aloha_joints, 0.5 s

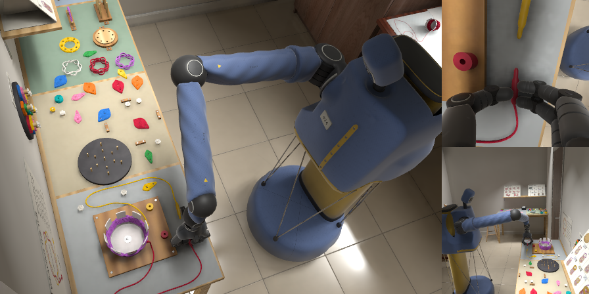R joints 104 11 -115 94 -67 12 -3, 765 62 13, 0 0 -100, -100 8 0, 5, tips 0 -15 157, 15 12 159, -15 12 159. Torso joints 563. Base. Camera 1092 486 1661, -33 -39 -86, -88 47 13
[1.818, 0.195, -2.011, 1.639, -1.166, 0.211, -0.057, 0.03, 0.000, -0.015, 0.157, 0.015, 0.012, 0.159, -0.015, 0.012, 0.159, 0.563, 0.000, 0.000, 0.000]

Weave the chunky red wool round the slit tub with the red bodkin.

[1.936, 0.229, -1.973, 1.721, -1.189, 0.195, -0.025, 0.00, 0.000, -0.009, 0.155, 0.015, 0.007, 0.157, -0.015, 0.007, 0.157, 0.564, 0.000, 0.000, 0.000]
